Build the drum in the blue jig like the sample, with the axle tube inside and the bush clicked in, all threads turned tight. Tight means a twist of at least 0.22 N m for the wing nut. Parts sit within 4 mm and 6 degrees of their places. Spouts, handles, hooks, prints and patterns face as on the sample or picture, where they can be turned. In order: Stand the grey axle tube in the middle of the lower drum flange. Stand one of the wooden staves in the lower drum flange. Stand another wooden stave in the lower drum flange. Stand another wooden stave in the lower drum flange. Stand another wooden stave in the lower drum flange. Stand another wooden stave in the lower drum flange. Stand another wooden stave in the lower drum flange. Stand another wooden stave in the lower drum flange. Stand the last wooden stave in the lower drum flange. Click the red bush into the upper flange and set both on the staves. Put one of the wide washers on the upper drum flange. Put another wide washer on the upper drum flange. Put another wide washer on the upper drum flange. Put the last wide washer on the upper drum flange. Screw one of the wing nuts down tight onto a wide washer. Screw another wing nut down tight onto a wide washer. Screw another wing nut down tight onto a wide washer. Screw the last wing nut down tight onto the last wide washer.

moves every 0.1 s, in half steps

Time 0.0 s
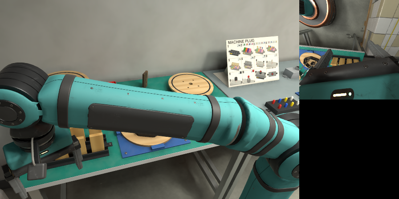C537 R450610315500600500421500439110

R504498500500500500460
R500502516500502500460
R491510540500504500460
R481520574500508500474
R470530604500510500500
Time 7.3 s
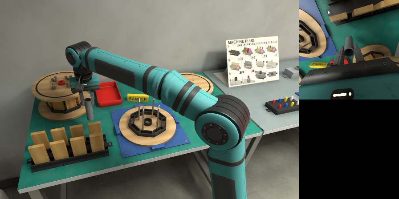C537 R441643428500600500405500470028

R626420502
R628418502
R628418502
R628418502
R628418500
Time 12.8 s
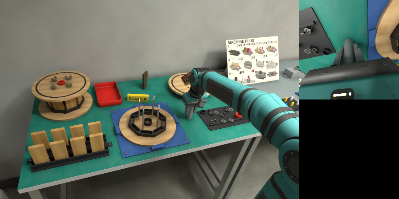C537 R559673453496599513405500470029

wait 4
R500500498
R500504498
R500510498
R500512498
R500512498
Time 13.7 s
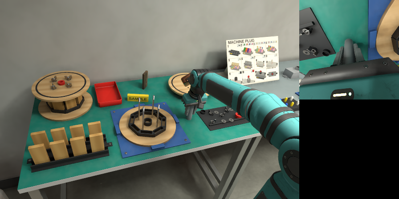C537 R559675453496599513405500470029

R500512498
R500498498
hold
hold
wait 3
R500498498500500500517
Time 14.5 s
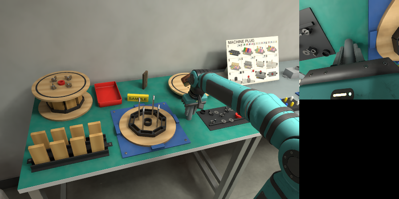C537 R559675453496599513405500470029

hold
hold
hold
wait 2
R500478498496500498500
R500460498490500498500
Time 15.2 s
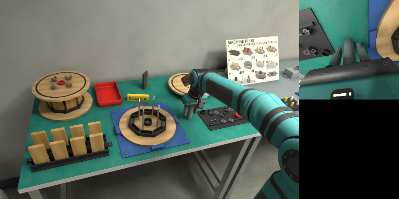C537 R559674453496599512405500470046

R500442498484500496500
R500438498482500494500
R500444498484500494500
R500454498488500496500
R502470498492500498500
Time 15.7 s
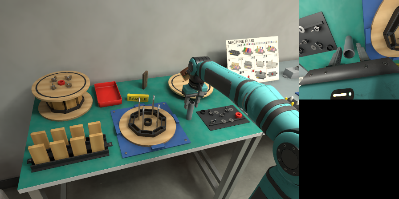C537 R559663453500600501405500470046

hold
hold
hold
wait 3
R500498498500500500460
R500498498500500500460
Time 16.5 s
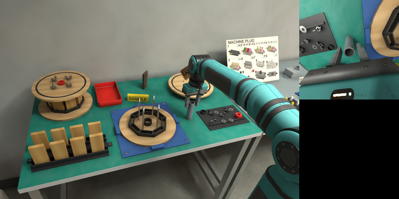C537 R559662453500600500405500470038

R500498498500500500463
hold
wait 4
R496474496
R486452494
R456436483
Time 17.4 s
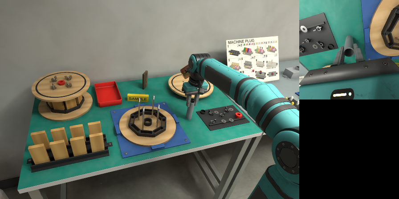C537 R559659453500600500405500470028

R422438473
R395450464
R381458462
R377464460
R375464460
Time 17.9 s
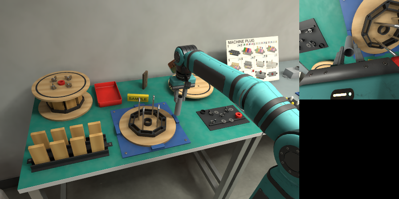C537 R539649447501600500405501470028

R373464458
R373466458
R375466458
R379474460
R402500468
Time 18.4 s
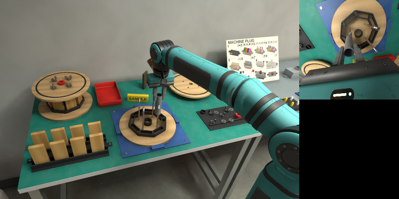C537 R514643439501600500405501470028

R430530477
R462546487
R484544494
R496528498
R502514498
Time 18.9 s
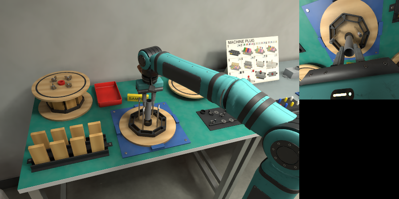C537 R505649436500600500405500470028

hold
hold
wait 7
R502500498
R502504496
R502508496
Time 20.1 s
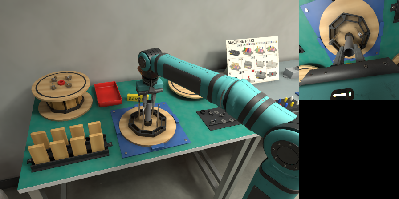C537 R505651436500600500405500470028

R502510498
R502512498
R502514498
R502514498
R500498498
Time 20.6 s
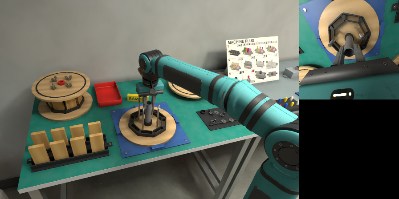C537 R505652436499600500405500470028

hold
hold
R502498498
R502498498
hold
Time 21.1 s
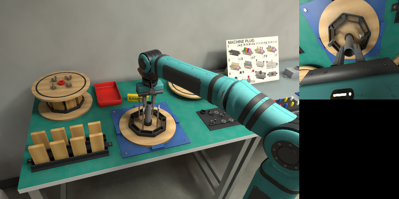C537 R505652436500600500405500470028

R502496498
R500488498
R500482498
hold
R500490498
hold
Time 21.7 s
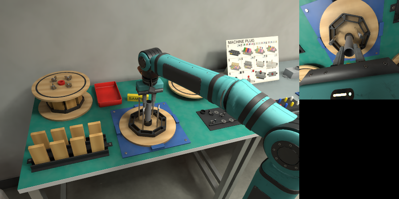C537 R505651436500600500405500470028

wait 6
R502498498
R502500500
R504504500
R502508500
R502510498
R502512498
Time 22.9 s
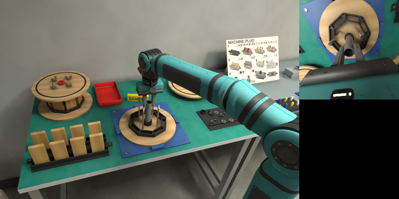C537 R505652436500600500405500470028

R502512498
R502514498
R500512498
R500512498
R500512498
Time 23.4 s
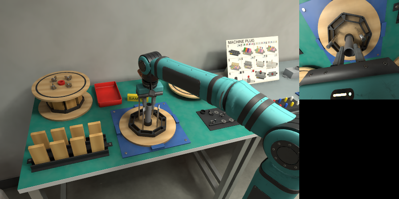C537 R505655436500600500405500470028

R502514498
R502514498
hold
hold
hold
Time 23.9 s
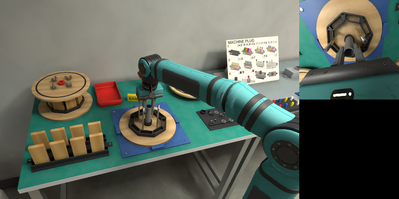C537 R505657436500600500405500470028

R500498500500500500514
hold
hold
R502498498
hold
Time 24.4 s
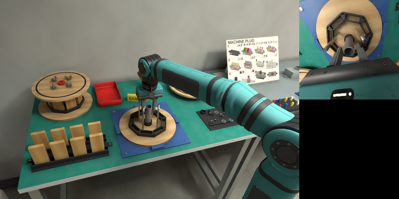C537 R505657436500600500405500470042

hold
hold
hold
hold
hold
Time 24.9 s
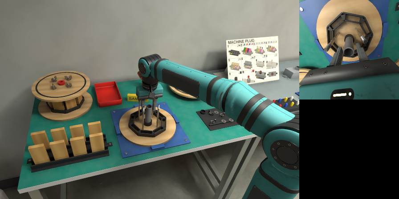C537 R505657436500600500405500470042

hold
hold
hold
hold
hold
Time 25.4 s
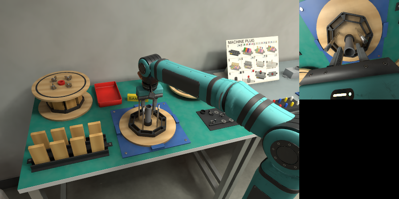C537 R505657436500600500405500470042

hold
hold
hold
hold
hold
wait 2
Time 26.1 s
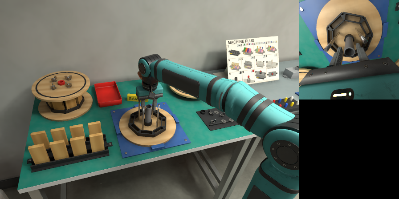C537 R505657436500600500405500470042

R500472498
R500442498
R498404496502498500500
R494384492502494500500
R478396478500480500500
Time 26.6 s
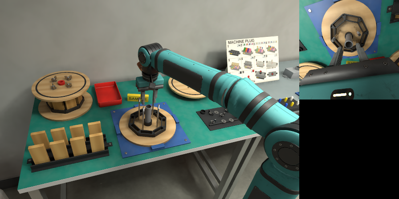C537 R505643436500600501405500468042

R463426465500466500500
R449464455500456500500
R445490451500452500497
R445506449500450500500
R445512449498450500500
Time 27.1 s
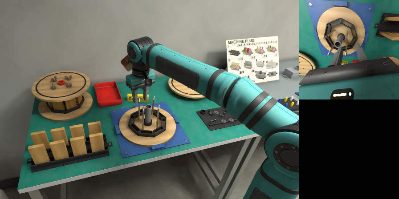C537 R495637428500600501417501444039

R445514449498450500500
R445514449498450502500
R445514449500452502500
R445514451500452502500
R445514451500452500500
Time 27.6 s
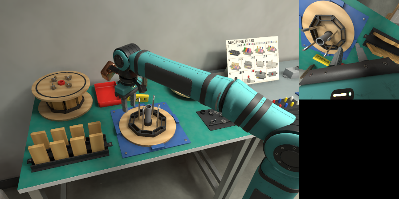C537 R483641417500600501444501417039

R443514451500450500500
R445514451500450500500
R445514449498450502500
R445516449498452502500
R445516451498452502500
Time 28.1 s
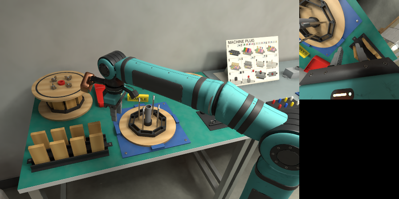C537 R471644407500600500477500403039

R445514451500452500500
R445514451500450500500
R445512451500450500500
R447514451500452500500
R449512455498456502500
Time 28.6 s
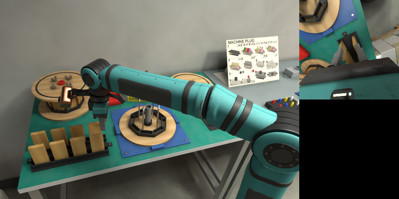C537 R459647398501600501511501401039

R457512459498460502500
R467508467498468502500
R476504476500478500500
R486502486500488500500
R494500494500494500500
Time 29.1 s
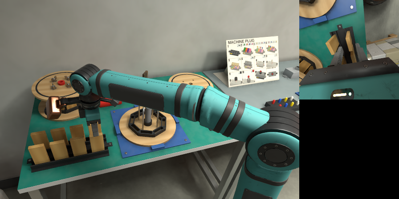C537 R453649392500600501530500404039

hold
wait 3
R504496500
R506496502
hold
hold
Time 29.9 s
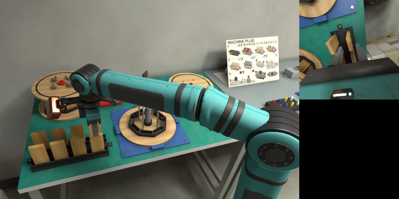C537 R453649392500600500530500405039

hold
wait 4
R502514500500500500495
R502530498
R502546498
R502550498
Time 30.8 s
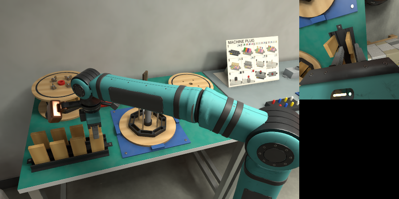C537 R453654392500600500530500405034

R504544498
R504534500
R504518500
R502508500500502502500
hold
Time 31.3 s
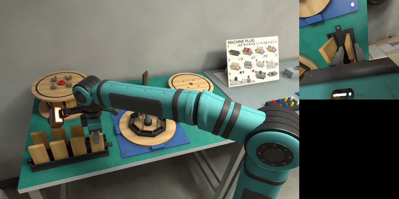C537 R453660392500600500530500405034

hold
R504496498500500500500
hold
R502496500500500500466
R502498500
hold
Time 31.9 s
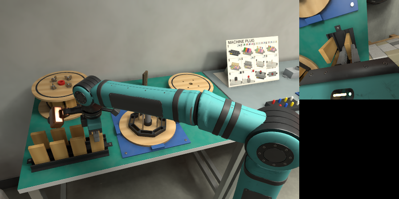C537 R453660392500600500529500404013

hold
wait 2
R502472500
R502442500
R502402500
R506376500
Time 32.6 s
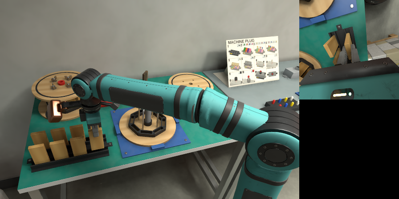C537 R453651392500600500529500404013

R516366510500506500500
R532370522500514500500
R555396545500526500500
R579424563500538500500
R593446575500546500500
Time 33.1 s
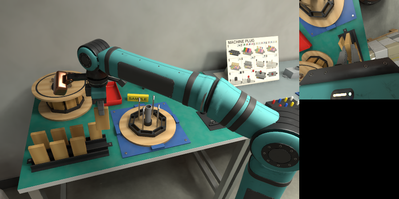C537 R462629400499600500515500401013

R601456582500548500500
R601460582500548498500
R603462584502548498500
R603460582502550498500
R603460584502550500500
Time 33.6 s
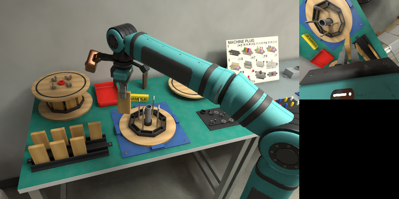C537 R482621416500600500480500402013

R601460584500550500500
R601462584500550500500
R601464584502550498500
R601462584502550498500
R601464584502550498500
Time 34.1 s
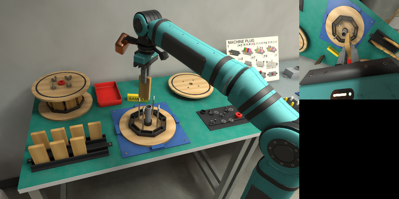C537 R500614431499600500450499413013

R601468584500548498500
R597494580500546498500
R589526571500542498500
R565572553502532498500
R540606531502520500500
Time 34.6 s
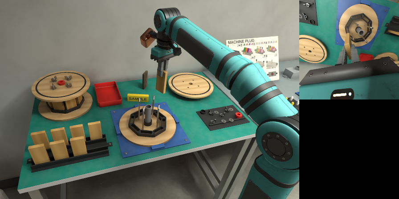C537 R518615447500600499426499433013

R518630512
R506638502
R502630500
R500614498
R500588498
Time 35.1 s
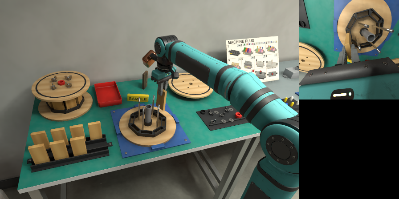C537 R520643449500600500423500436013

R500564498
R500536498
hold
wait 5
R500498496
hold
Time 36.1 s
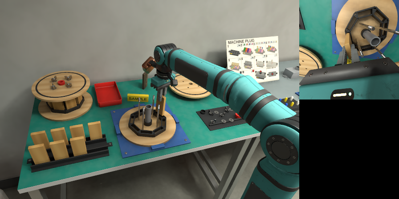C537 R520650449500600500424500436013

hold
hold
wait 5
R502500498
R502504498
R502508498
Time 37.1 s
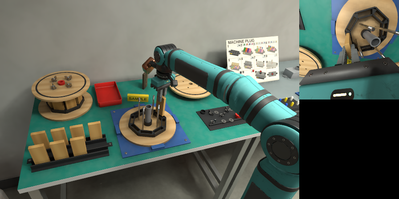C537 R520651448500600500424500436013

R500510498
R500512498
R500512498
R500514498
R502514498
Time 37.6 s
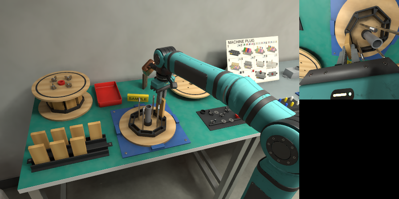C537 R520654448500600500424500436013

R502514498
R502512498
R500512498
R500510498
hold
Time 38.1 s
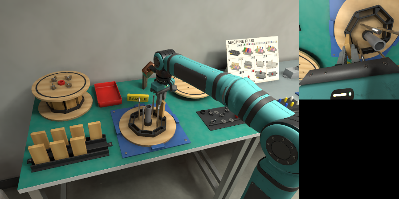C537 R520656448500600500424500436013

hold
hold
R500498498500500500515
hold
hold
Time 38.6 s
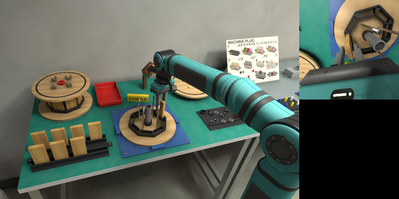C537 R520657448500600500424500436028

hold
hold
hold
R502498500
hold
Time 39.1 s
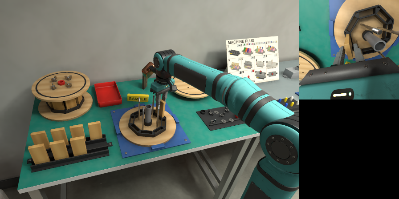C537 R520657448500600500424500436028

R502488498
R500464498
R500434498
R500400498
R494382494500496500500
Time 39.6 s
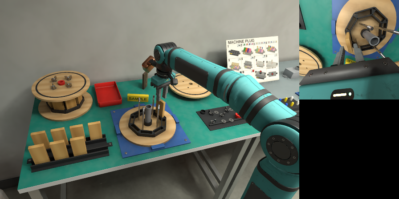C537 R520649449500600500424500436028

R474378484500488500500
R450398471500478500500
R427438457500466500500
R409478447500458500512
R401508442500454500500
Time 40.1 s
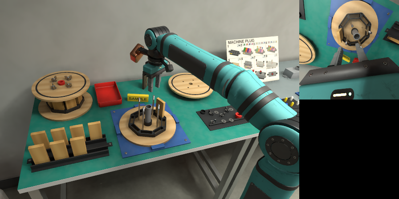C537 R508631442500600500437500422040

R397522440500452500500
R397528440500452500500
R397530440500452500500
R397530440500452500500
R397530440498452502500
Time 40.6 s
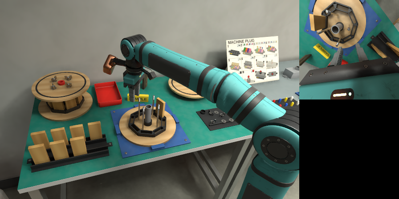C537 R487637430501600501467501406040

R397530440498452502500
R397530440498452502500
R397530440500452500500
R397528440500452500500
R397530442500452502500
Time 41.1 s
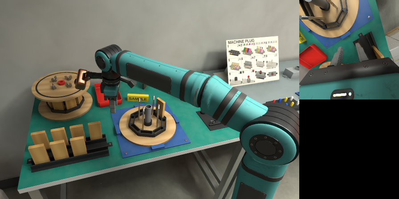C537 R466643419501600501501501400040

R401528444498454502500
R411524449498458502500
R425520457498464500500
R445516467500472502500
R462510477500480502500
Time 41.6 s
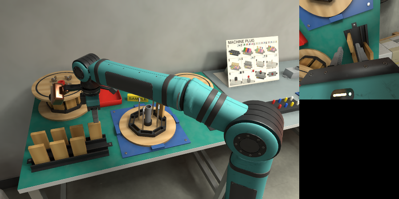C537 R449649410501600500527500404040

R482504488
hold
R500498498
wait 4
R504496500
hold
hold
R504498500
hold
hold
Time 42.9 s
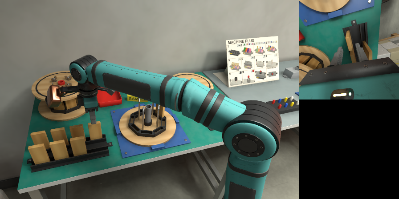C537 R448649409500600500530500405040

R504512500500500500494
R504530500
R504546500500502500500
R504552500
R504544500
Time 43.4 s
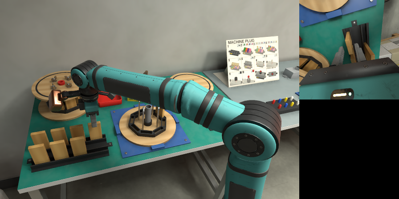C537 R448655409500600500529500404034

R506534500
R504518500
hold
hold
hold
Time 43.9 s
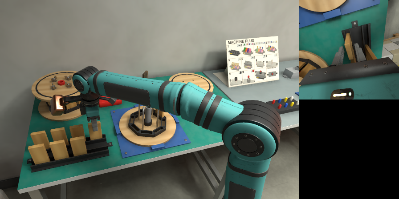C537 R448660409500600500529500404034

R502498500500500500466
hold
hold
hold
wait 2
R504470498
